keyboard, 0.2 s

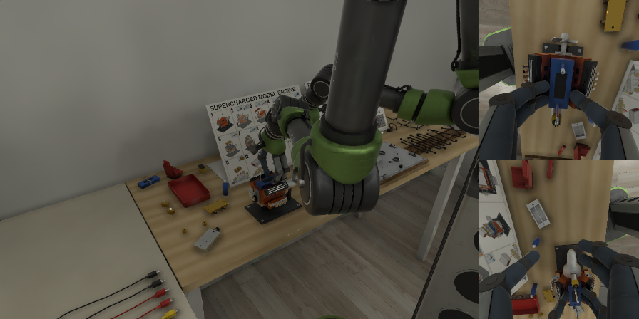R 194 471 903, 0 100 0, 53 0 -85, 55, tips 0 -37 146, 12 35 146, -12 35 147. L 83 517 801, 1 100 -2, -53 3 85, 29, tips 0 24 145, 12 -22 146, -12 -22 146. Base. Camera 1421, -1 50 87, 100 3 0

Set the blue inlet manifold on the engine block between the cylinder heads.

L> z15 thumb 0 8 0 index 0 -8 0 middle 0 -8 0
